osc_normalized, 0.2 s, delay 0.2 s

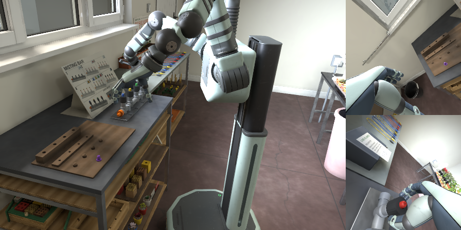R 419 -495 114, -1 0 -100, -72 -69 0, 44, tips 13 11 104, 20 67 105, 6 68 105, -8 34 55. L 407 353 344, 0 0 -100, -100 0 0, 81, tips 13 10 103, 18 -89 104, 3 -89 105, -11 -90 102. Base. Camera 349 1122 662, -7 -90 -43, -100 6 5

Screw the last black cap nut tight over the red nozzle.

[0.001, 0.009, -0.006, 0.004, 0.007, 0.691, -0.10, 0.000, 0.000, 0.000, 0.000, 0.000, 0.000, 0.000, 0.000, 0.000, 0.000, 0.000, 0.000, 0.000, 0.000, 0.000, 0.000, 0.000, 0.000, -1.00, 0.000, 0.000, 0.000, 0.000, 0.000, 0.000, 0.000, 0.000, 0.000, 0.000, 0.000, 0.000, 0.000, 0.000, 0.000]
